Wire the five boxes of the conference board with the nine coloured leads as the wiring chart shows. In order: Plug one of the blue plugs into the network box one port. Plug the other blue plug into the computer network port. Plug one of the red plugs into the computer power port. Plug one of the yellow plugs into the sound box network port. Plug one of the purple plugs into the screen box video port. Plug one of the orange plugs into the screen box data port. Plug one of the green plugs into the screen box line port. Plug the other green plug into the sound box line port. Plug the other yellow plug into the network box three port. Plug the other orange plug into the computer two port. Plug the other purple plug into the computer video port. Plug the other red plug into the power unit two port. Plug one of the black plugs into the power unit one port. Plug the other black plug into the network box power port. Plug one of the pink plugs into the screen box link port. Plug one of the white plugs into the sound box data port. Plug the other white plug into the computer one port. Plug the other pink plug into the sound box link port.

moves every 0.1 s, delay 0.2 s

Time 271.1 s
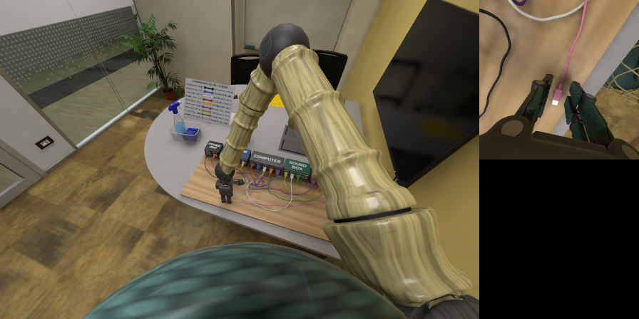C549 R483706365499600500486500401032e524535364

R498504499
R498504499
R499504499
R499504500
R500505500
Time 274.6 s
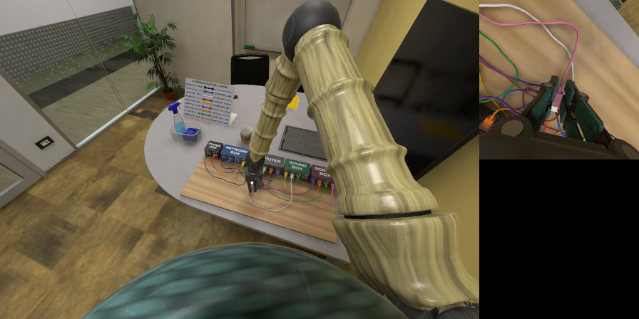C549 R518700378500600500400500501014e536526363

R560496507500517499500e549496500
R562496505500509499500e554497498
R562495503
R562495501
R562495501e564499487
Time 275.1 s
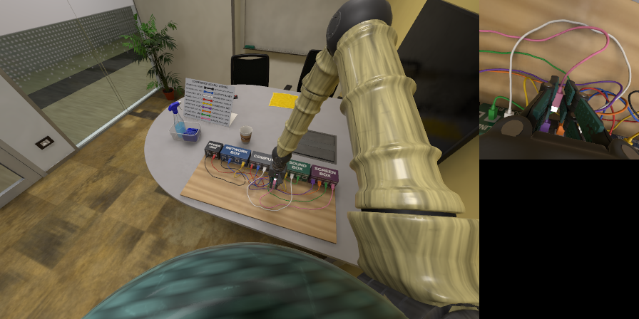C549 R545699381500600500405500532014e560524363

R562495502e568500482
R560498502e565503480
R548507504e550512486
R532514508
R516515508
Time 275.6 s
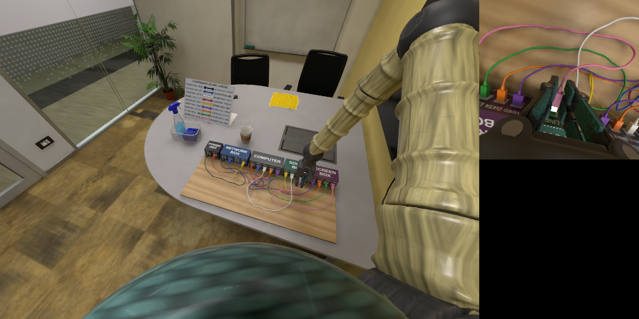C549 R582697382500600500405500532014e596524355

R504512506
R500507503
R500504501
hold
hold
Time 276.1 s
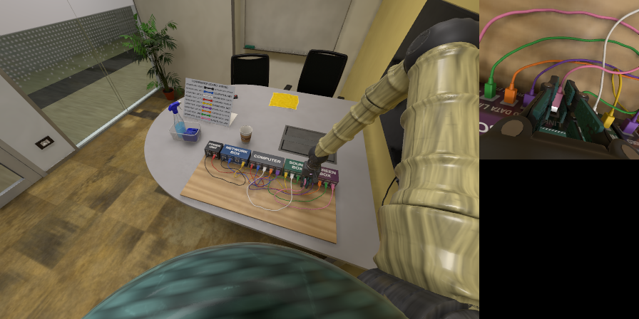C549 R588704385500600500405500532014e605531354

hold
hold
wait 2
R499500500
R498499502
R499499503500501500500
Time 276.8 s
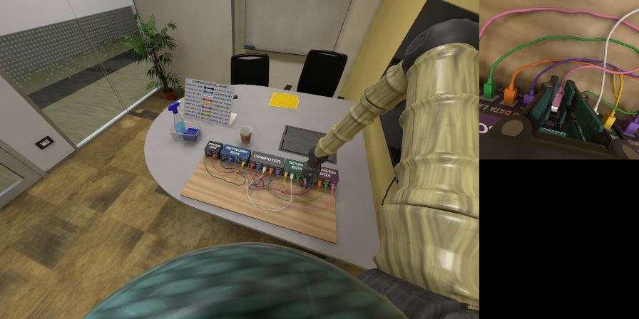C549 R588704385500600500405500532014e605532354

R500499504
R501499504
R501499504
R500500503
R501499503
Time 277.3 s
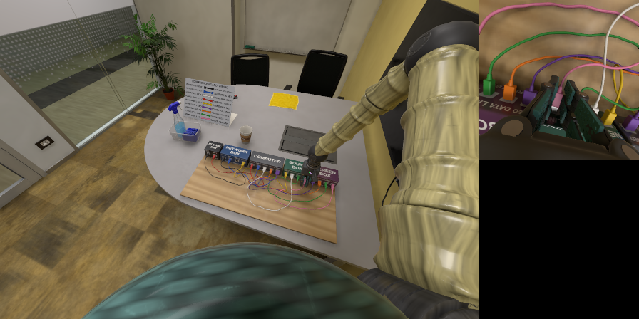C549 R588704387500600500405500533014e606532354

R501499503
hold
hold
hold
R501499503
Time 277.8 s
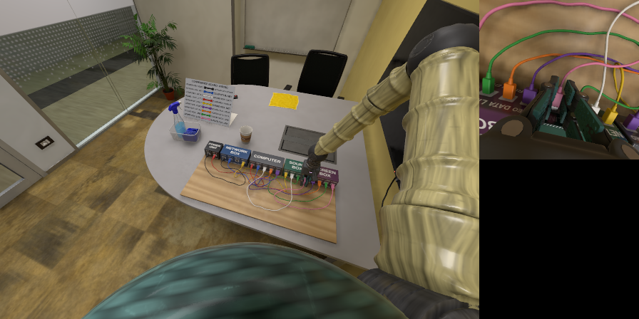C549 R589704388500600499406500533014e608533353

R501499505
R501499505
R501499505
R502499506
R502499507
R502499508
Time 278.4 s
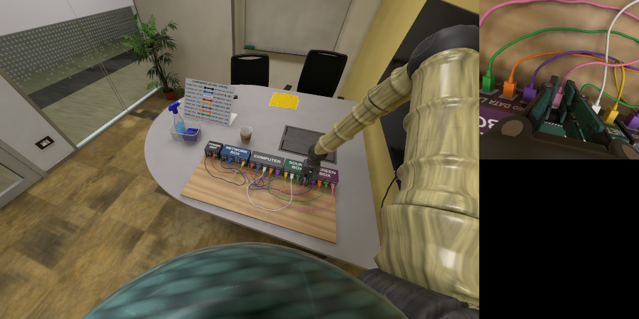C549 R589704389500600499406500533014e609534353

R502500508
R502499505
hold
hold
R501499503
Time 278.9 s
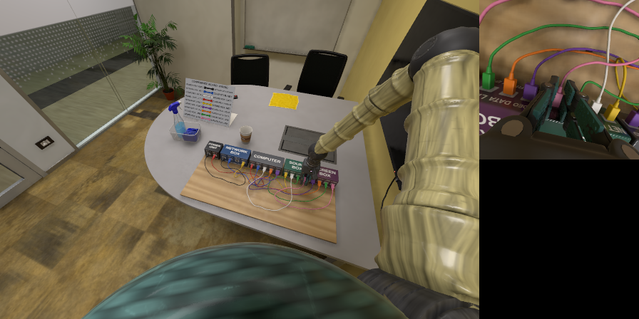C549 R589704390500600499405500533014e610535353

R500500501502500500510
R500500500501500500507
hold
hold
R499497499e500497499
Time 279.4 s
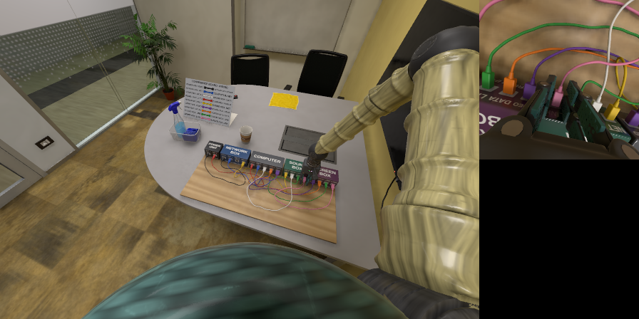C549 R589704390500600500405500533024e610534353

R498485497e501487495
R496472494500500500515e501475490
R489461489e496464487
R481456482500500499540e489458486
R471459477e477457490
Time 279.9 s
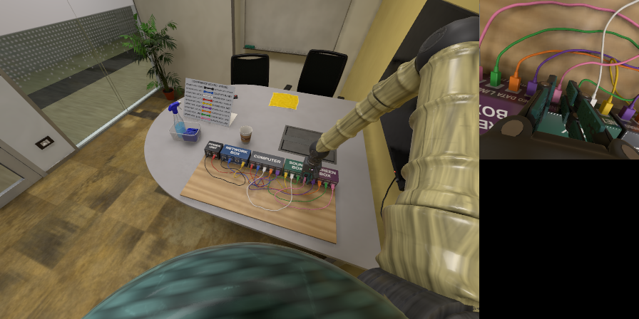C549 R588698389500600500405500533022e610529350

R464466474500500500540e466461494
R460472473499500500528e459465497
R461476473499500500531e458469497
R467481477e466476497
R476486483499500500509e476484496
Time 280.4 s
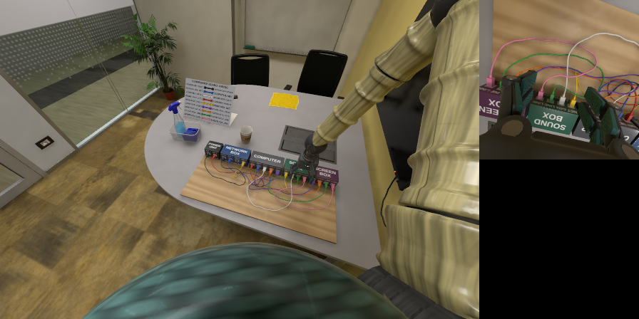C549 R575679378500600501405500533085e594506346

R485491489e487490497
R490495493e495495498
R494497497e499497498
R496498498e501499499
Re502499499
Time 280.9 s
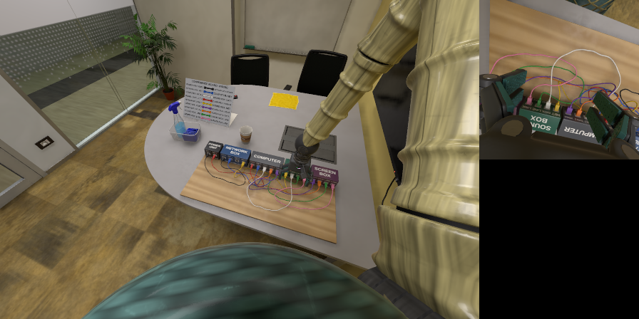C549 R561671368500600500406500533110e580497345

hold
hold
hold
hold
hold
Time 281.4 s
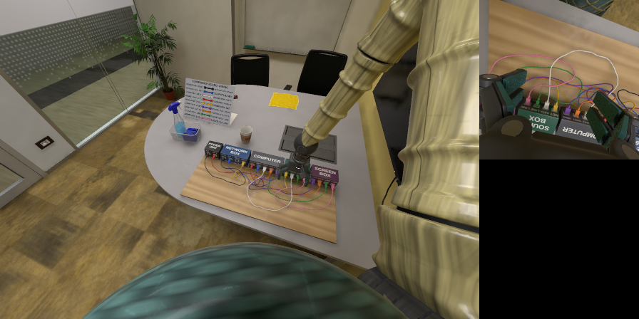C549 R560670368500600500406500533110e580496344

hold
hold
hold
hold
hold
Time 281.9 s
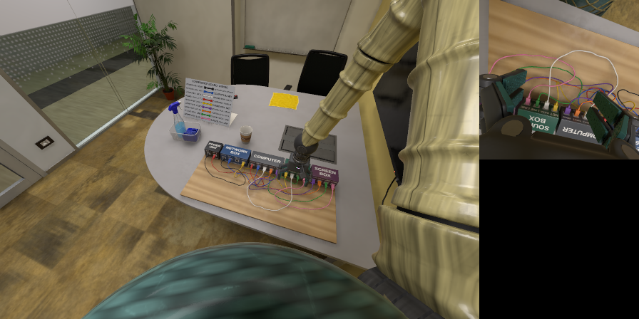C549 R560670368500600500406500533110e580496344

hold
hold
hold
hold
hold
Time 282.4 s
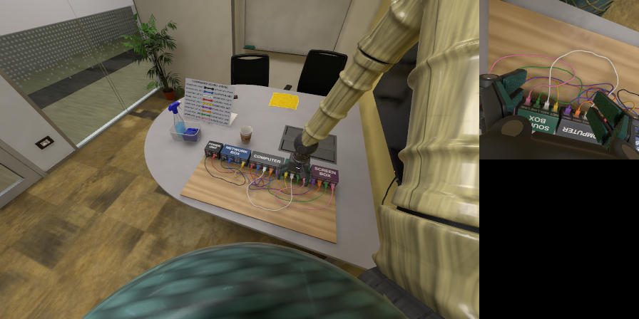C549 R560670368500600500406500533110e580496344

done
